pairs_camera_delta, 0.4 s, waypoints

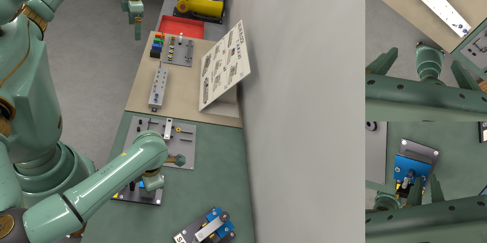R -106 189 710, -14 59 79, 42 76 -49, 17. L -193 -372 936, -13 63 76, 33 75 -57, 110. Base. Camera 1653, 13 -63 -76

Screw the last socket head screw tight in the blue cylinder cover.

R: position x=+0 y=+0 z=+2 rotation rx=+8.0 ry=-30.8 rz=-41.8 | L: position x=+0 y=+0 z=+0 | base forward=+0 left=+0 turn_left=+0.0
